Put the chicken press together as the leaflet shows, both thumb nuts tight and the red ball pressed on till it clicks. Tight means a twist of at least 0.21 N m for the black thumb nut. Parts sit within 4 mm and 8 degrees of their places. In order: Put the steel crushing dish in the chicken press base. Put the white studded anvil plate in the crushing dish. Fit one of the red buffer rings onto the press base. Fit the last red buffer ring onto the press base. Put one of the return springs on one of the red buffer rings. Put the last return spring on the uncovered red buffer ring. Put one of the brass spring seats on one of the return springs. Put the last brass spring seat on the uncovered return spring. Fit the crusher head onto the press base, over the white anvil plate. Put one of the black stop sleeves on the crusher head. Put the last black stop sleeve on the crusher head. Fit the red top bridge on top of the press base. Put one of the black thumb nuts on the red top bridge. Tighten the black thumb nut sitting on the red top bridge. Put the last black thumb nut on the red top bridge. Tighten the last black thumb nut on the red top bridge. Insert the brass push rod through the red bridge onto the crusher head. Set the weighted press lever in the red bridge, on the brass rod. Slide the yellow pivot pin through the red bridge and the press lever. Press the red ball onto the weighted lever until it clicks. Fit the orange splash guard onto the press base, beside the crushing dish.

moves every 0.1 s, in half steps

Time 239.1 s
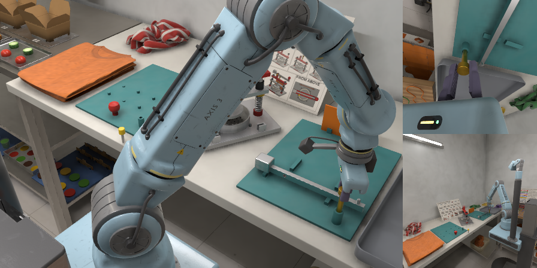C536 R571660418497600502515499599021e520551393

hold
hold
hold
hold
R500486500
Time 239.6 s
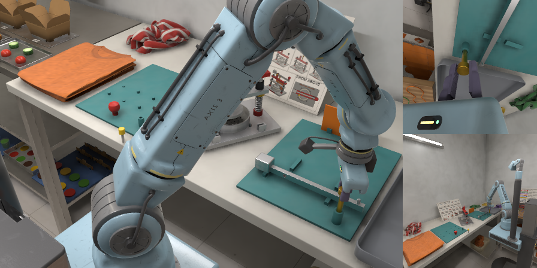C536 R571660418497600502515499599021e520551393

R500470500
R500452500
R499442502
R493446514
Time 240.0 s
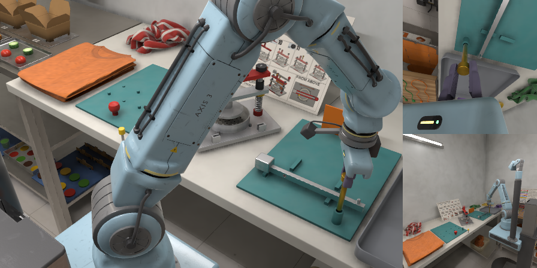C536 R570649419498600502515499599021e515547392

R483458532
R468462560
R453466582
R444464600498500499500
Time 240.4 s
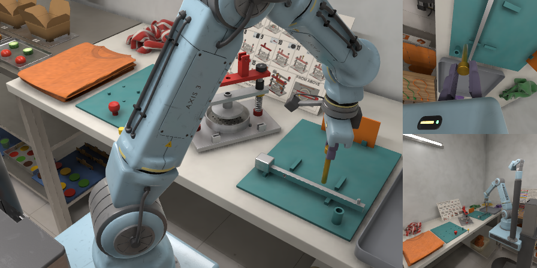C536 R563642430498600502515499599021e508544395

R443464604
R440462604
R441464603501500498500
R439464606
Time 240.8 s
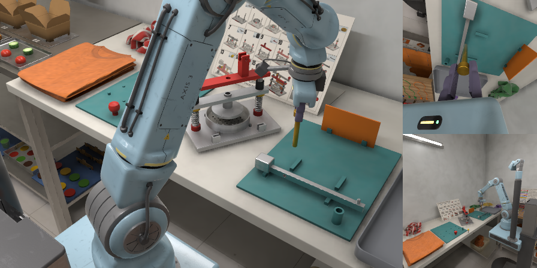C536 R549633456499600501515499599021e501543403

R440464604500500500500e488506534
R443464604
R443464604500500500500
R439462606498500499500
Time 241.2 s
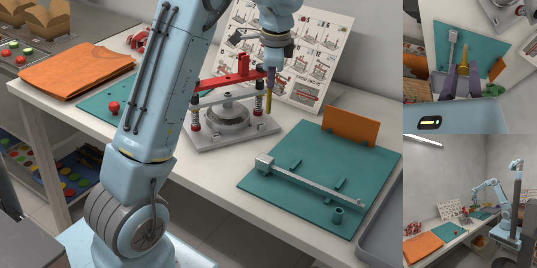C536 R535625480498600500515500599021e498545412

R440464604
R442466605501500498500
R442468605
R443482599
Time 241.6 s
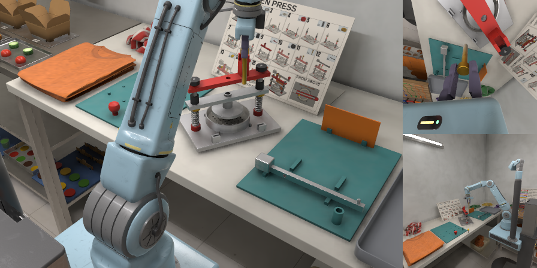C536 R522617503499600500515500599021e495550425

R451500585500500500500
R465506561
R478506538
R491504515
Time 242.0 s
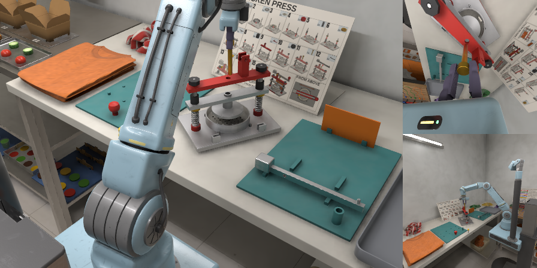C536 R515619514499600500515500599021e494556436

hold
hold
hold
R500498500
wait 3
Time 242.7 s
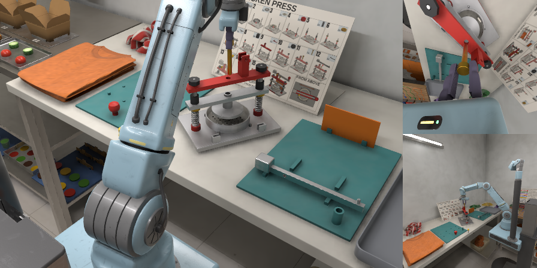C536 R515619514499600500515500599021e494557437

R500502500504500502500
R497504501505500504500
R498508499505500504500
R498512499
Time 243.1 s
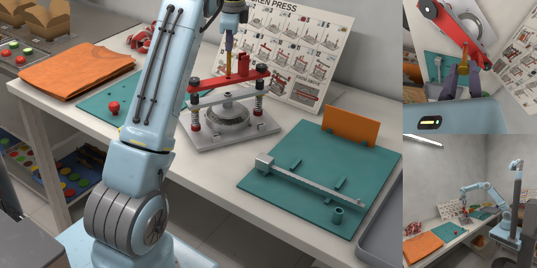C536 R515620514497600503515498599021e494556436

R498516499
R498516499
R500510500
hold
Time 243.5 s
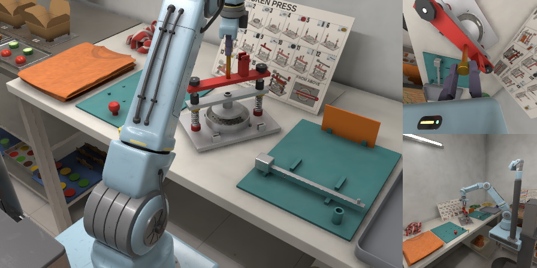C536 R514623514497600503515497599021e495556436

hold
R500516500e511504501
R500536500
R503550499
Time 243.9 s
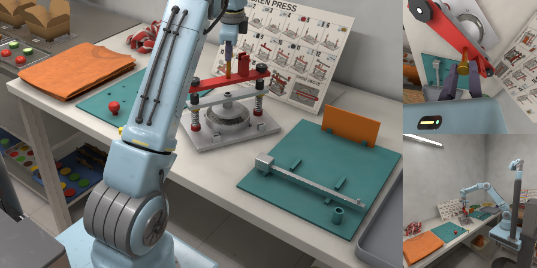C536 R514628515497600503515497599021e496557436

R500552500
R500536500
R498520499
hold
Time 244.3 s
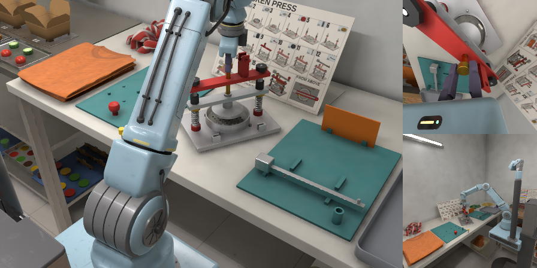C536 R514635514497600503515497599021e497559438

hold
hold
R500500500500500500514
R500500500500500500511
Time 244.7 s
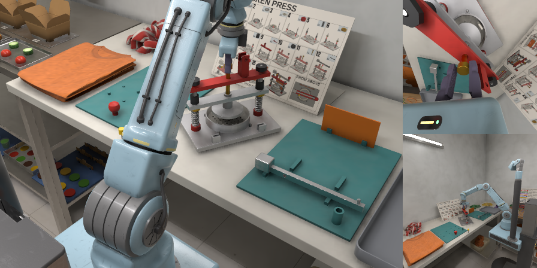C536 R514635515497600503515497599030e497559438

hold
hold
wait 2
R502496505
R503488508
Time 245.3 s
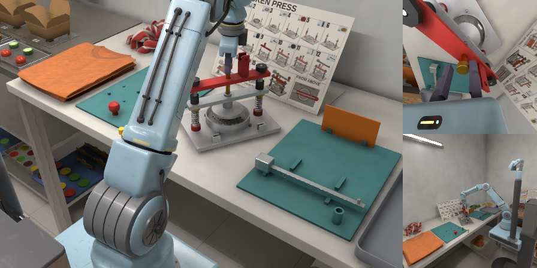C536 R515634515497600503516497599032e497559438

R501466507
R501446503
R502446496500496500500
R508458488500488500492
